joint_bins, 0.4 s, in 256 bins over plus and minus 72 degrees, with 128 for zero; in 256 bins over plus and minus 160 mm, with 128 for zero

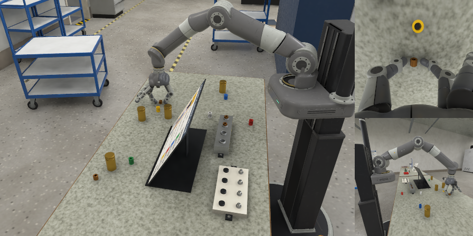R joints 22 60 -7 70 -7 59 -41, 672 -302 24, 0 0 -100, 100 -10 0, 32, tips 0 -29 176, 30 125 157, 0 26 178, -30 125 157. Torso joints 857. Base. Camera 616 1199 854, -2 -84 -54, -100 4 -2

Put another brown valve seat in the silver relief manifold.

128 128 128 128 128 128 128 30 128 132 128 128 128 128 128 123 128 128 128 128 128 128 128 128
